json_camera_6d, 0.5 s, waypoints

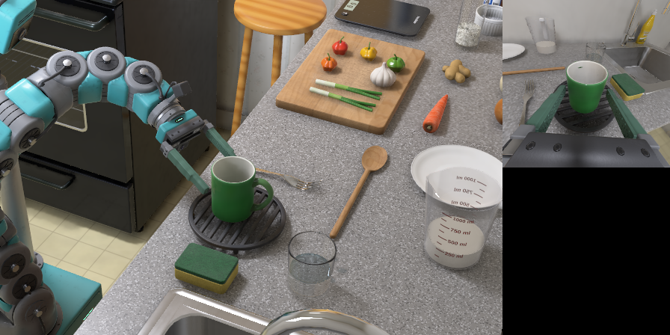R -55 15 1523, 65 71 -26, -70 42 -58, 80. Camera 1947, 4 -79 -62
{"arm": {"position": [-0.055, 0.015, 1.523], "rotation": [0.301, -0.558, -0.774, -0.697, 0.425, -0.577], "gripper": 0.080}}

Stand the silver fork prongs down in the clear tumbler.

{"arm": {"position": [-0.081, -0.022, 1.531], "rotation": [0.300, -0.558, -0.774, -0.696, 0.427, -0.577], "gripper": 0.080}}
